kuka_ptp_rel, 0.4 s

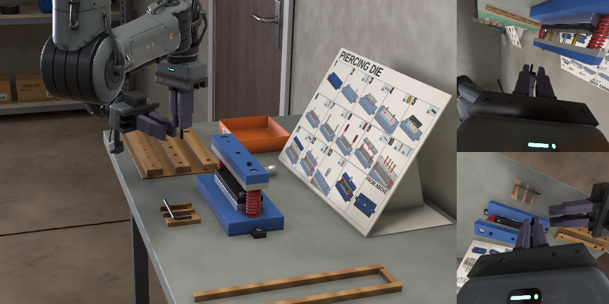R joints -6 6 -53 106 -9 -98 32, 230 38 183, 0 0 -100, -51 86 0, 8. L joints 4 45 -93 87 39 32 30, 207 80 152, 50 -86 -12, 86 50 -1, 17. Torso joints 673. Base. Camera -65 -1207 605, 28 89 -35, 96 -29 1

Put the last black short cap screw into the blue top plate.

R: PTP_REL {A1 -0.05, A2 -2.65, A3 3.99, A4 -2.09, A5 -8.63, A6 -0.04, A7 -16.33}
R: GRIP(0.0)
L: PTP_REL {A1 0.29, A2 9.24, A3 0.96, A4 15.22, A5 -0.46, A6 -26.85, A7 0.72}
L: GRIP(37.5)
